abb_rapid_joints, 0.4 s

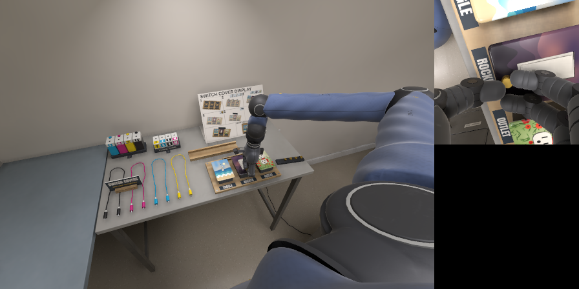R joints 62 76 -77 121 -81 -13 165, 534 -490 920, 0 0 -100, 85 -53 0, 0, tips 0 -13 158, 15 13 160, -15 4 157. Torso joints 822. Base. Head -32 43. Camera 125 -53 1643, 62 -38 -69, -53 -85 0
MoveAbsJ [61.6,76.2,-76.9,121.2,-80.6,-13.5,164.9], vmax, fine, tool0;
g_MoveTo 0.0;
Set_thumb [0.0,-12.9,158.3];
Set_index [15.2,13.1,160.3];
Set_middle [-15.2,3.7,157.3];
Set_torso [822.5];
Set_base [0.0,0.0,0.0];
Set_head [-31.9,43.0];

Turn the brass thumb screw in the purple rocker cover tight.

MoveAbsJ [61.5,76.1,-76.7,120.8,-80.7,-13.3,156.5], vmax, fine, tool0;
Set_thumb [0.0,-14.6,158.4];
Set_index [15.2,14.6,160.4];
Set_middle [-15.2,5.2,157.3];
